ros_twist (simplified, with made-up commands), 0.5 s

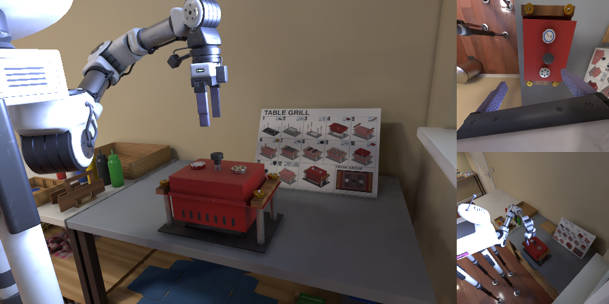R 524 -153 319, 0 -1 -100, 87 49 0, 110. Base. Camera 34 -621 423, 73 63 -28, 64 -77 -6

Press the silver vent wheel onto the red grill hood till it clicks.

twist: {linear: {x: -0.007, y: 0.005, z: 0.010}, angular: {x: 0.00, y: 0.00, z: 0.00}}
gripper: {position: 0.110}
cmd_vel: {linear: {x: 0.000, y: 0.000}, angular: {z: 0.000}}
